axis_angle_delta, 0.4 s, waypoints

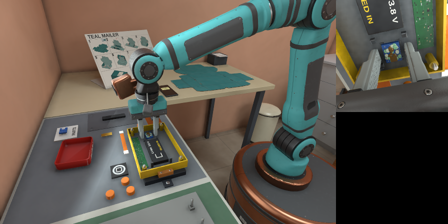R 633 420 31, 0 0 -100, 77 63 0, 36. Base. Camera 414 875 395, 28 -83 -49, -94 -33 2

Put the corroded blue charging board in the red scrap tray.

position: 0.0 0.0 0.0; rotation: -0.84 -0.55 0.00 0.8; gripper: 0.0
base: -0.1 0.0 0.0
